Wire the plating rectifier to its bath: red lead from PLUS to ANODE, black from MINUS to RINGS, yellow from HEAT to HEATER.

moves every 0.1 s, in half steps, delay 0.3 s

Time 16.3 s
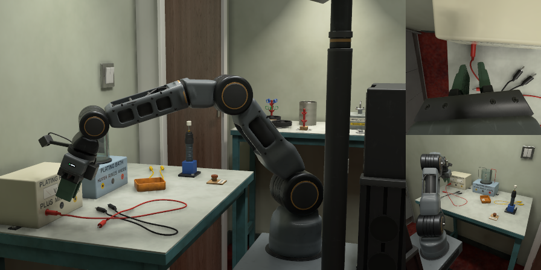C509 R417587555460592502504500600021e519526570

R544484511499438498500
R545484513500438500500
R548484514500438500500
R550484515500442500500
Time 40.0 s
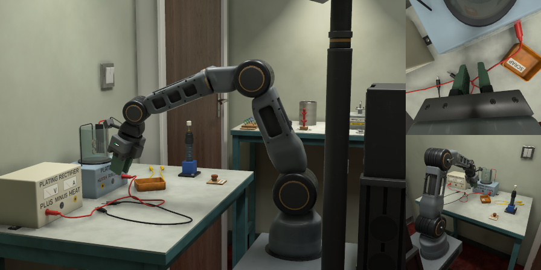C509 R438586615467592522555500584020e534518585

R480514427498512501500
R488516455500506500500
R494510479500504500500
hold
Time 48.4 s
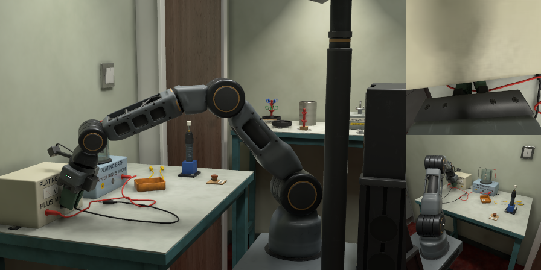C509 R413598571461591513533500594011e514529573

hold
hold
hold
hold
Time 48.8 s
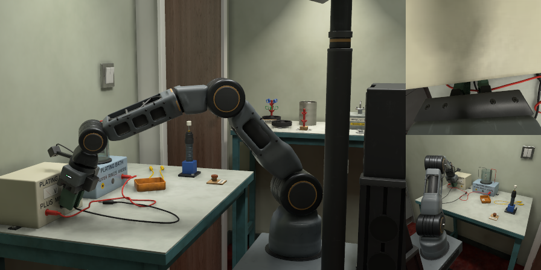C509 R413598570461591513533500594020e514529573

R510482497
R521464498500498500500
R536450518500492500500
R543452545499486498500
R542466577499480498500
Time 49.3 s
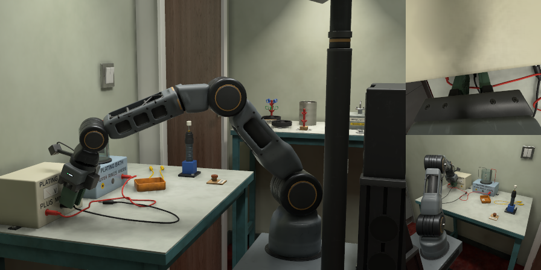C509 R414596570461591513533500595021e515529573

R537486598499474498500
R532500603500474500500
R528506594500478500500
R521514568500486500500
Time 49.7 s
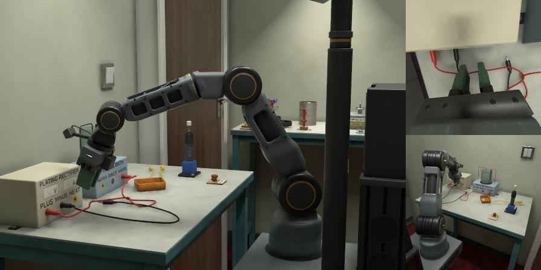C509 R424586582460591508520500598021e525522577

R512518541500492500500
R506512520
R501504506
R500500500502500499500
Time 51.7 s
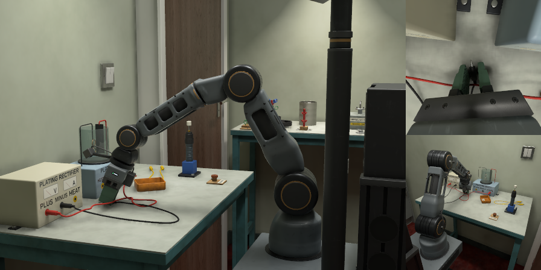C509 R433604601460591502505500600021e527521585

hold
R496500497
R494500496
R495502498
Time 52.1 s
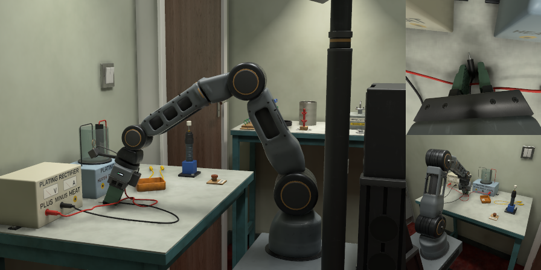C509 R436604601460592502505500600021e530520585

R497506499
hold
R500506500500500500479
hold
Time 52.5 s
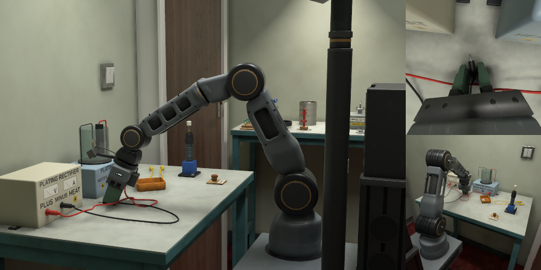C509 R435604600460592502505500600020e529520585

hold
hold
hold
hold
hold
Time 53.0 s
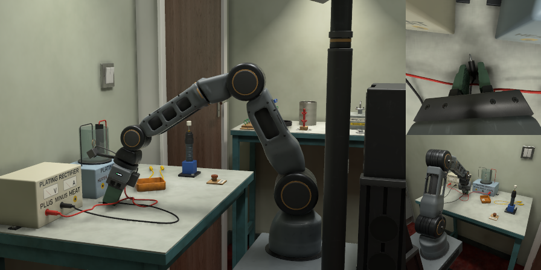C509 R435604600460591503505499600016e529520585

R499506498
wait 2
R499506498497500499510
R499506498497500499506
hold
R499506498500500500500
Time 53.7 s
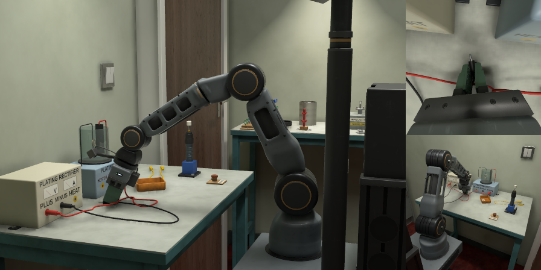C509 R435604600460591503505499600011e529520585

hold
R498506505
R499506503
R502506504
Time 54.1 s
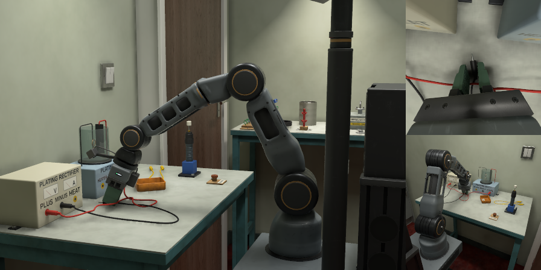C509 R435604600460592502505500600020e529520585

R502506504500500500484
hold
R501506497
hold
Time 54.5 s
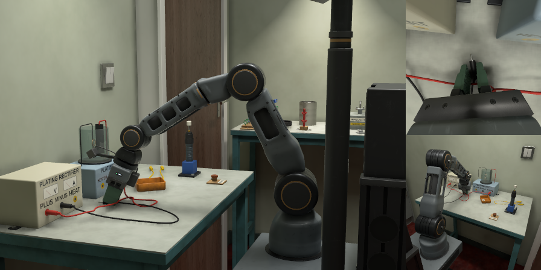C509 R435604600460592502505500600016e529520585

hold
hold
R500486500
R496460505500502500500
R494428519500508500500
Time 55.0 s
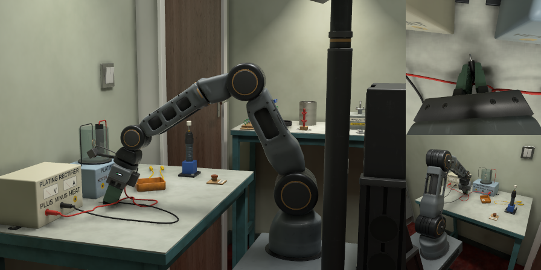C509 R435604601460591502505500600011e529520585

R497414538500516500500
R509432570500524500500
R521464597500530500500
R524492607500528500500
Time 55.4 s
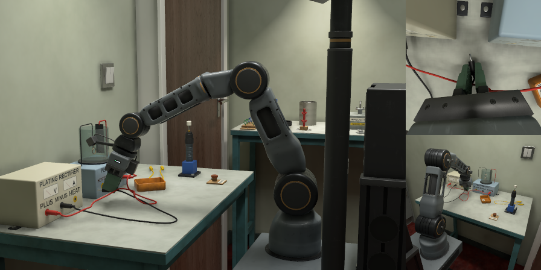C509 R434593603460592503509500600011e531519585

R521504602500522500500
R514510576502514499500
R509510552502508499500
R504504525
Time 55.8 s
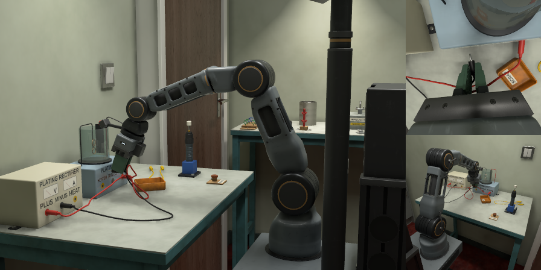C509 R439586623461592511529501596011e534518588

hold
hold
hold
hold
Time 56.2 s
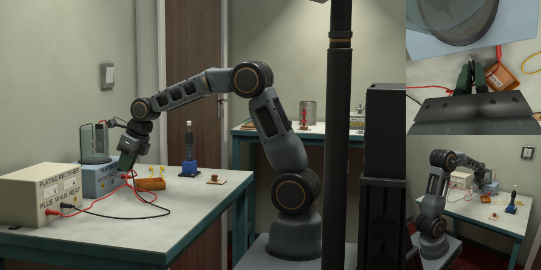C509 R441588633462592513534500594011e533519592

hold
R500520500
R500540500
R502546499500502500500
R502538499
R502522499
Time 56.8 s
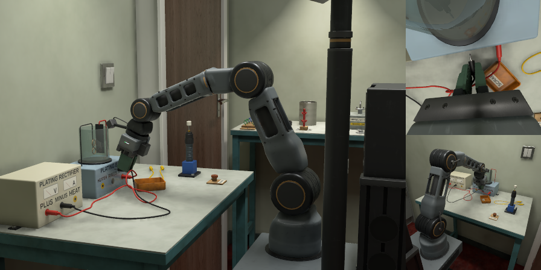C509 R441589633462592513534500594011e533519592

R500508500
hold
hold
R494500501
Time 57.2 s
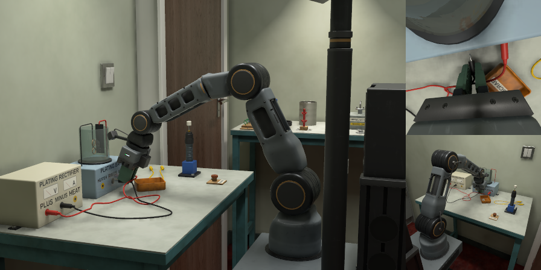C509 R441597633462592514535500594011e531520593

R490500503
R488502504
R488500504
R487500505
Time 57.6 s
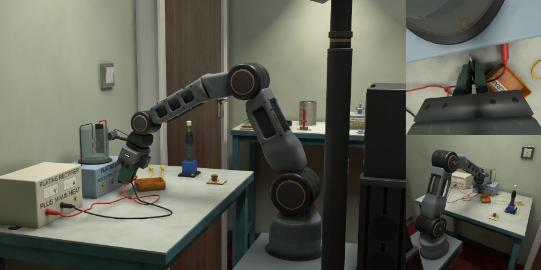C509 R440597633462592514535500594011e530520593

R485498506501500502500
R482498505
R482498505502500504500
R482498505501500506500
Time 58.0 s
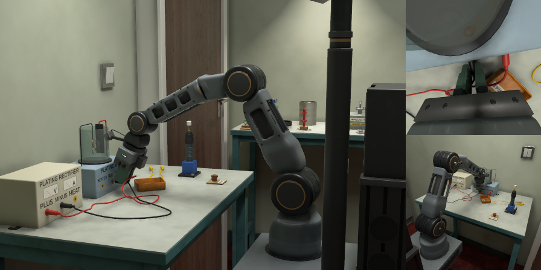C509 R438598634463592514535500594011e528522594

R485496506
R483496506
R481498507503500505500
hold
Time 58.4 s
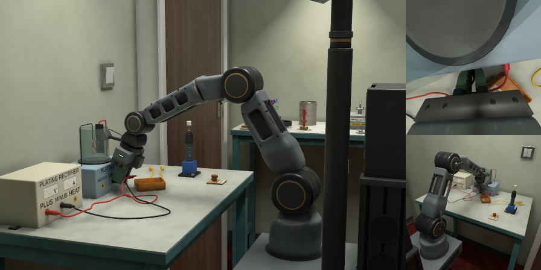C509 R436598634462592514535500594011e527523594

R480498506
hold
hold
R492498502502500504500
R500500500501500502500
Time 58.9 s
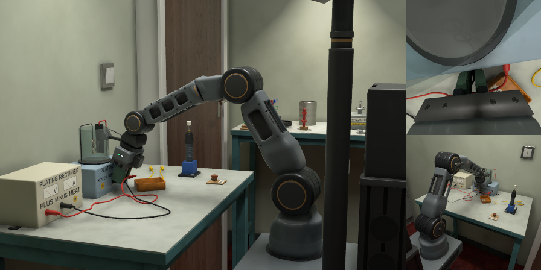C509 R436598634463592514535500594011e526523595

R502500499
R502500499
hold
hold
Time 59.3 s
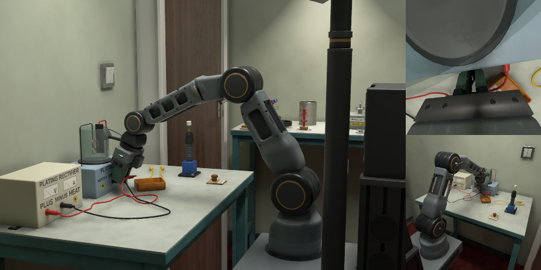C509 R436598634463592514535500594011e527523594

R502500499499500498510
hold
hold
hold
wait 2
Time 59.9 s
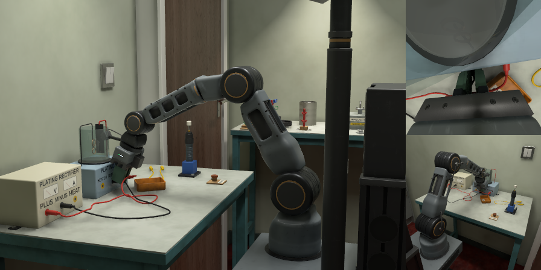C509 R436598634463592514535500594011e527522594

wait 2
R508480498
R516458496500502500500
R530432498500510500500
R539420507500520500500
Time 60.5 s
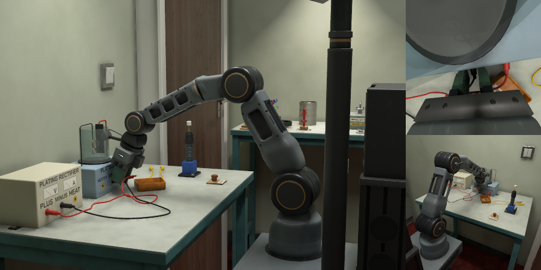C509 R436598634463592514535500594021e527522594

R551442541500530500500
R552478579500536500500
R540500603500540500500
R527506610500542500500
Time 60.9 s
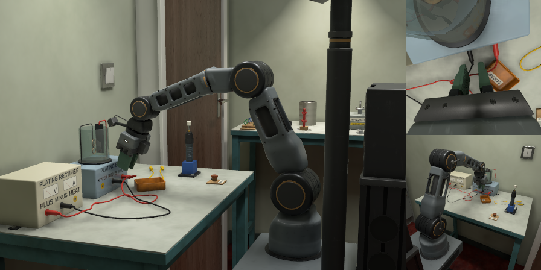C509 R441587634464592516540500592021e535518591

R518510614500544500500
R516512613500544500500
R513510613502544499500
R511510613502544499500
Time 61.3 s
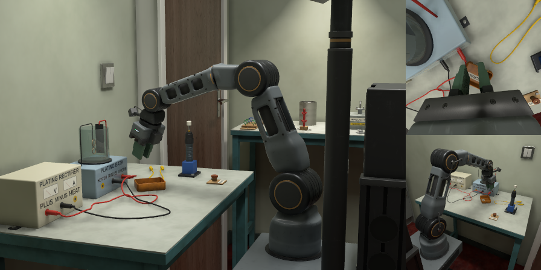C509 R452582654470592526566501575021e536519595

R508510615502544499500
R503510615500542500500
R493512609500536500500
R485514598502528499500
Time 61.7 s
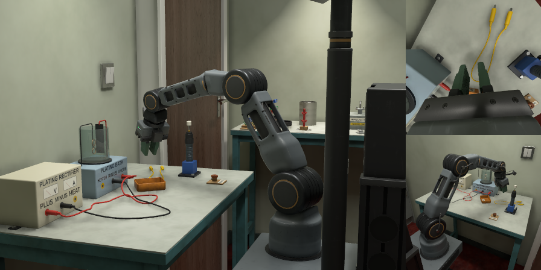C509 R456584679480592534587500549021e529526607

R485520566503520501500
R489526535503512501500
R494516514
R496506506500500500500
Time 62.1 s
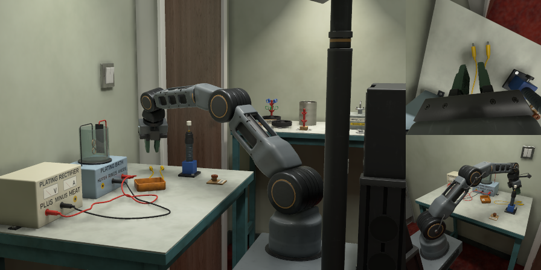C509 R456586700490592538597500526021e518542622

hold
hold
R501520497
R500540496
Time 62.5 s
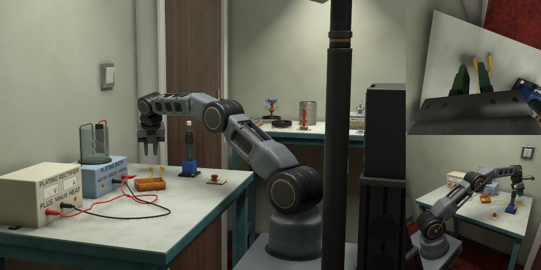C509 R454590707492592539598500518021e516548626

R501556497
R501558497
R501548497
R499532498
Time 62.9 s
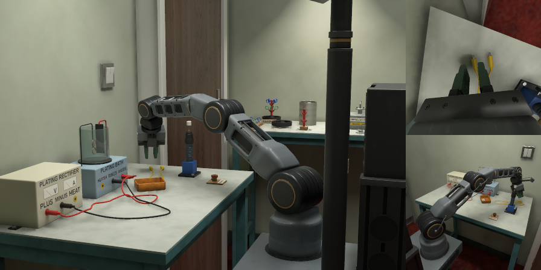C509 R454594707492592539598500518021e516548626

R500516500
hold
R500506500500500500479
hold
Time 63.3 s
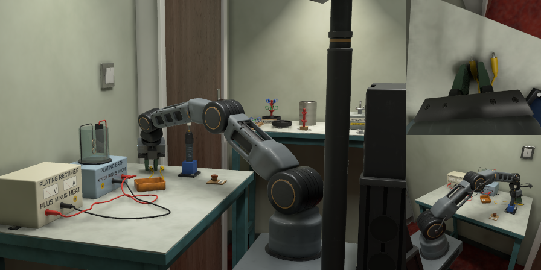C509 R454604707492592539598500518021e516548626

hold
hold
hold
hold
hold
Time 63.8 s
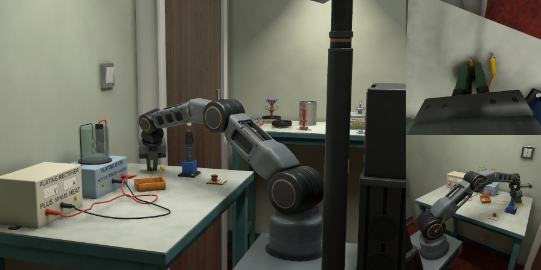C509 R455604707493592539598500518011e516548626

hold
R499484494
R500460487500498500500
R506428472500494500500
R511412456500488500500
R514414435500484500500
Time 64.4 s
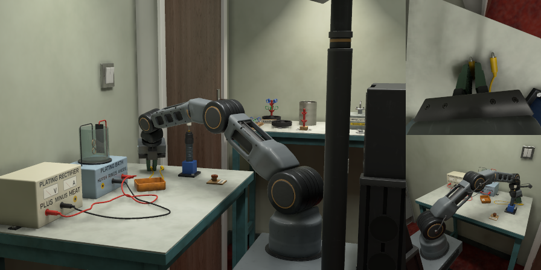C509 R454603706492592539598500518010e516547625

R519426418500480500500
R522444408497478499500
R524458398497476499500
R519468393499474498500
